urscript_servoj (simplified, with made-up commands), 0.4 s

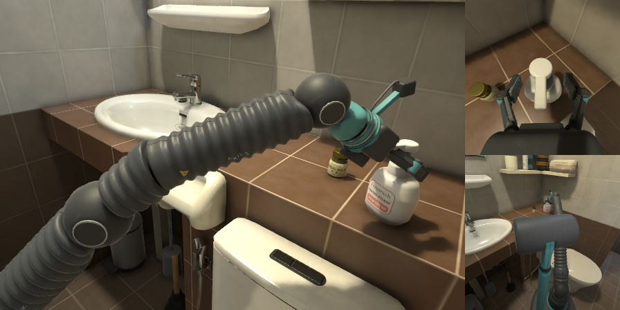R joints 0 36 30 13 57 167, 864 36 118, 83 18 -53, 21 -98 0, 77. Torso joints 136. Camera 495 -396 346, 12 89 -44, 99 -11 5
servoj([0.0080, 0.6239, 0.5306, 0.2189, 0.9959, 2.9075])
rq_move(51)
set_torso([0.136])

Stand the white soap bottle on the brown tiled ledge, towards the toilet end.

servoj([0.0287, 0.4438, 0.7533, 0.2463, 0.9563, 2.8721])
rq_move(0)
